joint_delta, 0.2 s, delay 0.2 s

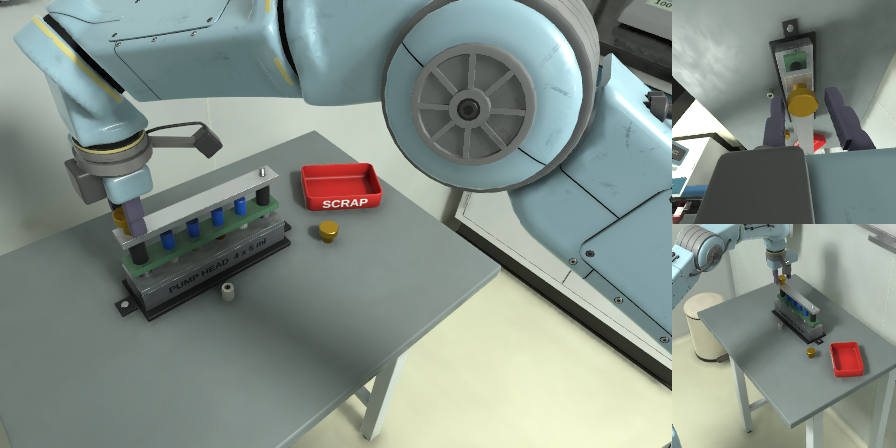R joints -16 60 9 51 -32 83 -91, 706 234 148, 0 0 -100, 100 2 0, 41. Torso joints 530. Camera 297 335 527, 50 -52 -69, -65 -75 8

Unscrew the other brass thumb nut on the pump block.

R454524402443575539945500
